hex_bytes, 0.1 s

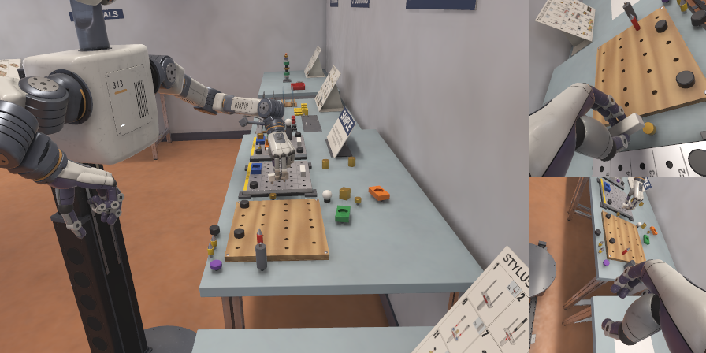R -319 335 622, 0 100 1, 55 -1 84, 39, tips 15 20 124, 24 74 126, 6 74 125, -10 40 66, -22 39 59. L 16 516 1235, 0 100 0, -26 0 96, 13, tips 15 -33 124, 24 -60 125, 6 -60 125, -10 -43 56, -22 -42 51. Base. Camera 589, -2 39 92, 100 5 0

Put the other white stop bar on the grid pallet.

80080080080080080096A8008008008008008008008008008008008008008008008228988198008058DDFEB800800800800800800800800800800800800800800800800800800
